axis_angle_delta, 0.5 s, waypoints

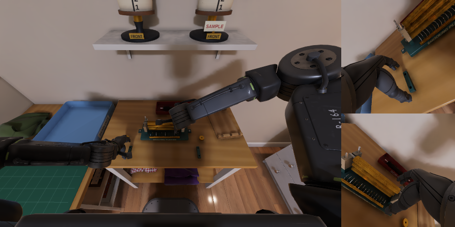R 458 -22 137, 1 1 -100, 100 -3 1, 71, tips 12 -2 105, 20 82 106, 5 81 106, -8 33 53, -18 33 48. L 371 222 43, 0 0 -100, -100 -9 0, 74, tips 13 4 104, 20 -83 105, 5 -83 105, -8 -33 56, -18 -33 50. Base. Head 0 49. Camera 131 2 585, 66 0 -75, 0 -100 0

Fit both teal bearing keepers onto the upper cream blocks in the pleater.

right position: -6.6 -9.3 -5.3; rotation: -0.19 0.12 -0.97 3.0; gripper: 7.4; thumb: 0.0 -0.2 0.0; index: 0.0 0.2 0.0; middle: 0.0 0.2 0.0; ring: 0.0 0.1 0.2; little: 0.1 0.0 0.1
left position: 0.0 0.0 0.0; gripper: 7.4; thumb: 0.0 0.1 0.0; index: 0.0 0.0 0.0; middle: 0.0 0.1 0.0; ring: 0.0 0.0 0.0; little: 0.0 0.0 0.0
base: 0.0 0.0 0.0
head: 0.1 0.0
